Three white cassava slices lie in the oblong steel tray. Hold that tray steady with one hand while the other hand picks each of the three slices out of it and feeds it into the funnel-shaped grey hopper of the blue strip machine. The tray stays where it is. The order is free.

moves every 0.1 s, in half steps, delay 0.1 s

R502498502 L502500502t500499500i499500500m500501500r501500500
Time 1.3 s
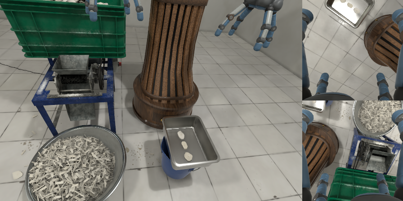C543 R470540409505599488407509536196t500390679i609500679m500609679r391500679e446488518 L602551412489599489401489502195t500610679i610500679m500390679r390500679e619504521

Rt500506500i494500500m500494500r506500500 L504504499498502502500t500494500i494500500m500506500r506500500
Rt500512500i489500500m500489500r511500500 L509510494497508507500t500488500i488500500m500512500r512500500
Rt500511500i489500500m500489500r511500500 L512518490495512509500t500489500i488500500m500512500r512500500
Rt500509500i489500500m500489500r511500500 L514524487492516512500t500491500i489500500m500511500r511500500
Rt500506500i489500500m500489500r511500500 L517530483491518516500t500494500i489500500m500511500r511500500
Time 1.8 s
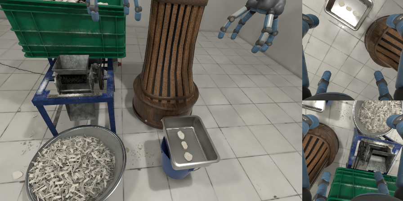C543 R470540409505599488407509536174t500403679i597500679m500597679r403500679e446488517 L604555409482597487402483511173t500596679i596500679m500404679r404500679e619504521

Rt500505500i489500500m500489500r511500500 L521534480491520518500t500495500i489500500m500511500r511500500
Rt500505500i489500500m500489500r511500500 L523538478491524520500t500495500i489500500m500511500r511500500
Rt500507500i489500500m500489500r511500500 L524540476489526520500t500493500i489500500m500511500r511500500
Rt500508500i489500500m500489500r511500500 L524540476489524520500t500492500i489500500m500511500r511500500
Rt500508500i489500500m500489500r511500500 L525540477489524520500t500491500i488500500m500512500r512500500
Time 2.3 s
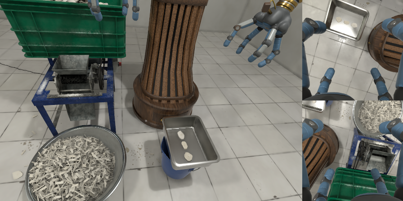C543 R470540409505599488407509536146t500414679i579500679m500579679r421500679e446488517 L609566403461591486412468535146t500586679i579500679m500421679r421500679e620504515

Rt500508500i489500500m500489500r511500500 L525540477489524518500t500491500i488500500m500512500r512500500
Rt500509500i489500500m500489500r511500500 L523538478489522518500t500491500i488500500m500512500r512500500
Rt500509500i488500500m500488500r512500500 L519532480491520516500t500491500i488500500m500512500r512500500
Rt500509500i488500500m500488500r512500500 L515526483492518514500t500491500i488500500m500512500r512500500
Rt500509500i488500500m500488500r512500500 L514522485494514511500t500490500i488500500m500512500r512500500
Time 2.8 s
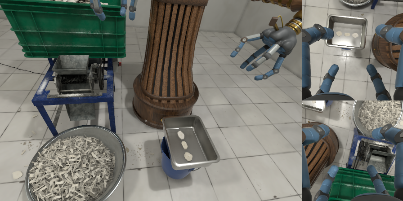C543 R470540409505599488407509536116t500427679i563500679m500563679r437500679e446488518 L614575396443582488428458556114t500572679i561500679m500439679r439500679e622503503

Rt500511500i487500500m500487500r513500500 L510518490495510509500t500488500i488500500m500512500r512500500
Rt500512500i494500500m500494500r506500500 L507512495497506505500t500488500i487500500m500513500r513500500
Rt500512500i494500500m500494500r506500500 Lt500488500i487500500m500513500r513500500
Rt500513500 Lt500487500i493500500m500507500r507500500
Rt500504499i492500498m500492498r508500498 Lt500487500i494500500m500506500r506500500
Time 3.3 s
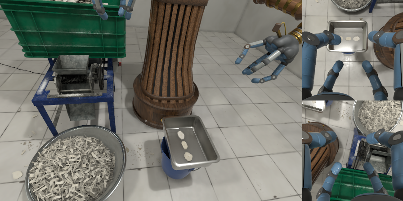C543 R470540409505599488407509536086t500445679i551500679m500551679r449500679e446488518 L615578394439579489433457560077t500553679i544500679m500456679r456500679e623503498

Rt500512496i480500493m500480493r520500493 Lt500487500i496500500m500504500r504500500
Rt500503499i498500499m500498499r502500499 Lt500496499i492500498m500508498r508500498
Rt500509498i493500498m500493498r507500498 Lt500489495i480500492m500520492r520500492
R503496504t500498502i511500504m500511504r489500504 L503498504t500498499i498500499m500502499r502500499
Lt500492498i493500497m500507497r507500497
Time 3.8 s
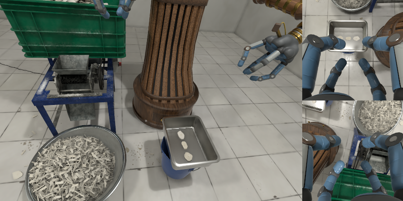C543 R470540409505599488407509536067t500455677i541500677m500541677r459500677e446488518 L615578395439579489433457560047t500538676i529500675m500471675r471500675e623503498

Lt500503503i511500504m500489504r489500504
Lt500502502
Ri501500500m500501500r499500500 Lt500503502
hold
R502500502
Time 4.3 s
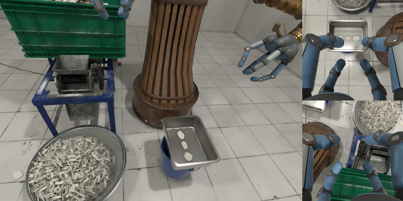C543 R470540409505599488407509536078t500451679i549500679m500549679r451500679e446488518 L615578395439579489433457560059t500540679i539500678m500461679r461500678e623503498

R504502501498496500500
R506506501498494500500
R510508500498492500500e510506498
R512512498498488500500e516508497
R513516496498486500500e514508498
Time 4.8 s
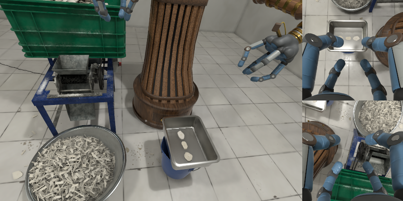C543 R472543408506599487405509530078t500451679i549500679m500549679r451500679e448489518 L615578395439579489433457560060t500540679i540500679m500460679r460500679e623503499

R517520495496484501500e514508500
R522522496496480501500e514508502
R524524496496476501500e516508499
R525526492494474501500e518510501
R529528491492472501500e522510500
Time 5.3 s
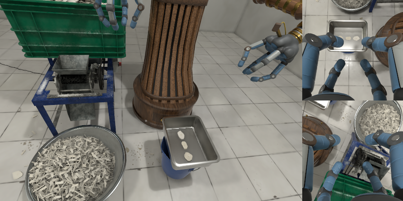C543 R478550406508599485401509509078t500451679i549500679m500549679r451500679e452491518 L615578395439579489433457560060t500540679i540500679m500460679r460500679e623503499

R533530490492470501500e522510500
R535532490492468501500e524512500
R539534489490466502500e526512500
R541534489489464504500e528512499
R542534487489460504500e528512497
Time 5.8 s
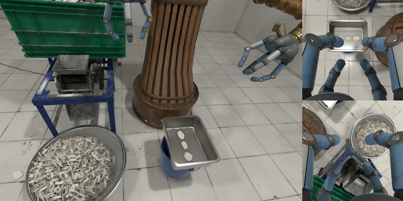C543 R488559402511597480403507476078t500451679i549500679m500549679r451500679e459494518 L615578395439579489433457560060t500540679i540500679m500460679r460500679e623503499

R546534486489458504500e530512495
R548534486487458506500e532512497
R550534483485456507500e532512497
R554532483483456507500e532512495
R554532483483454509500e532510495
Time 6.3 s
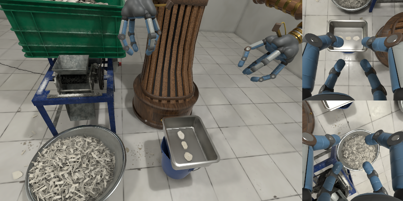C543 R502569397516595474422496438078t500451679i549500679m500549679r451500679e467497517 L615578395439579489433457560060t500540679i540500679m500460679r460500679e623503499

R558530482483452509500e533510490
R560528482482452511500e533510490
R559526480480452512500e531510491
R559524480480452512500e531510491
R561520479480452514500e532510488
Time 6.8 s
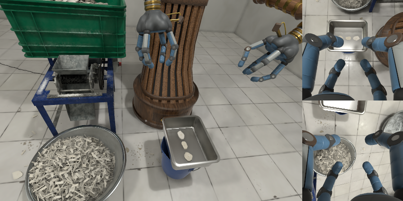C543 R518577390520592466460475412078t500451679i549500679m500549679r451500679e476500514 L615578395439579489433457560060t500540679i540500679m500460679r460500679e623503499

R561518479478452516500e530508487
R561516479478454516500e528508487
R559512478478454516500e530508487
R559510478476454516500e528506487
R559508480476456516500e526504485
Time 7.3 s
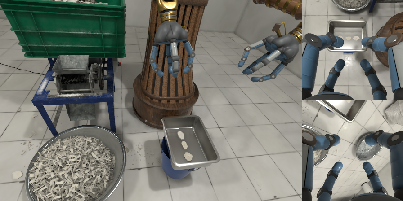C543 R536582383524587457508454412078t500451679i549500679m500549679r451500679e484502511 L615578395439579489433457560060t500540679i540500679m500460679r460500679e623503499

R555506480477456518500e526504485
R555504480477458518500e526506483
R553502481477460518500e522504484
R552500481477462518500e522504484
R548498482479464518500e522504484
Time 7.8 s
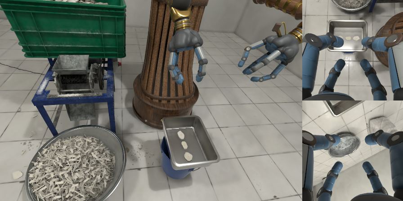C543 R551583377528581448549442435078t500451679i549500679m500549679r451500679e490503507 L615578395439579489433457560060t500540679i540500679m500460679r460500679e623503499

R544498484481466518500e518502485
R542496485480468516500e516502485
R538496485480472516500e516502487
R534496488482474515500e514502487
R532494488484476513500e512500488
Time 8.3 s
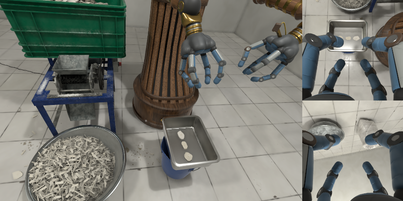C543 R563582372531576443574443465078t500451679i549500679m500549679r451500679e495504503 L615578395439579489433457560060t500540679i540500679m500460679r460500679e623503499

R529496491486478513500e512500488
R525496492486482511500e510500490
R519494493487484508500
R517494495489486508500
R513496496493490507500
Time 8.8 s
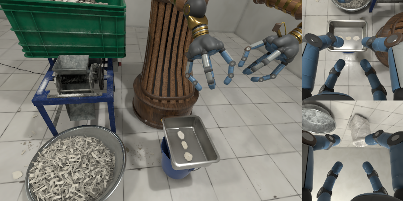C543 R570581369534572439584448486078t500451679i549500679m500549679r451500679e497504501 L615578395439579489433457560060t500540679i540500679m500460679r460500679e623502499

R510496496495494505500
R506496499496496503500
R502498502
R500500502498498500500
hold
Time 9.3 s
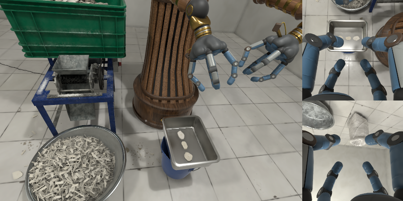C543 R571581369534571438586450491078t500451679i549500679m500549679r451500679e497504500 L615578395439579489433457560060t500540679i540500679m500460679r460500679e623503499

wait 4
R496498503
hold
hold
hold
R500500500
R500504500e506508499 L500504502e501506496
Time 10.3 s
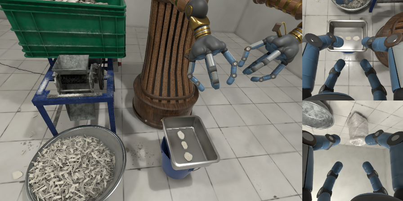C543 R571581369535571438586450491078t500451679i549500679m500549679r451500679e497504500 L615578395439579489433457560060t500540679i540500679m500460679r460500679e623503499

R498512502e504516499 L500512502e501514496
R498520502e502522498 L498520502e499522496
R500526502e502528498 L498526500e499528496
R500532500e502536498 L498532502e501534496
R498538502e502540498 L498538502e501538496
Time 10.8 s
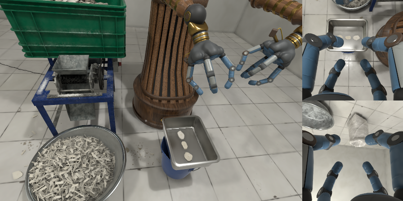C543 R571588369535571438586450491078t500451679i549500679m500549679r451500679e498510500 L615585395439579489433457560060t500540679i540500679m500460679r460500679e623509499

R498544502e501540496 L500544502e501540494
R498548502e503540495 L500548500e501538494
R500544500e503540495 L498544500e501538494
R500538500e501540496 L498538502e501540496
R498536502e500540498 L498536502e500540498
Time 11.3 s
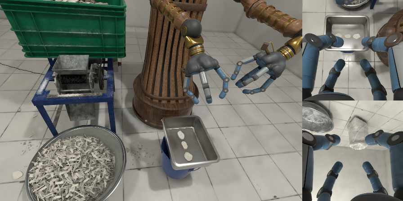C543 R571601369535571438586450491078t500451679i549500679m500549679r451500679e498522500 L615598395439579489433456560060t500540679i540500679m500460679r460500679e623520498

R498538502e502540498 L500538502e499540496
R500538502e502540498 L500538502e501540496
R500540500e501540496 L498540502e501540496
R498538500e502540498 L498538502e501540496
R500538502e502540498 L498538502e501540496
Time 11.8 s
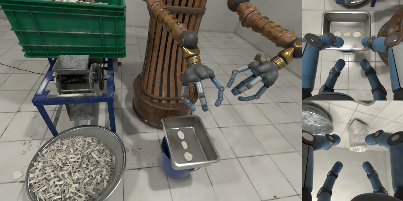C543 R571612369535571438586450491078t500451679i549500679m500549679r451500679e498533500 L615609395439579489433456560060t500540679i540500679m500460679r460500679e623531498

R500538502e502540498 L500538502e501540496
R498536502e502540498 L500536502e501540496
R498534500e500540498 L498536500e501540496
R498540500e501540496 L498540500e501540496
R500540502e502540498 L500540502e501540496
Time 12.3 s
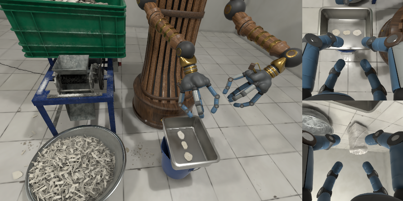C543 R571623369534571438586450491078t500451679i549500679m500549679r451500679e498544500 L615620395439579489433457560060t500540679i540500679m500460679r460500679e623543498

R500536502e502540498 L500536502e499540496
R500538502e502540498 L498538502e499540496
R498540502e502540498 L498538500e501540496
R498538500e502540498 L500536500e501540496
R500538500e501540496 L500538500e501540496
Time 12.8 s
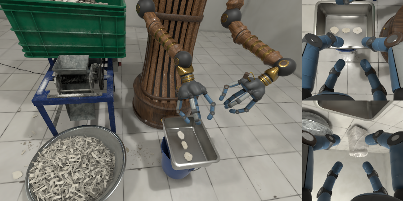C543 R571634369535571438586450491078t500451679i549500679m500549679r451500679e498555500 L615631395439579489433457560060t500540679i540500679m500460679r460500679e623554498

R500536500e502540498 L498538502e501540496
R498538502e502540498 L500538502e499540496
R498540502e500540498 L500538502e501540496
R500540502e502540498 L498540500e501540496
R500536500e502540498 L500538500e501540496
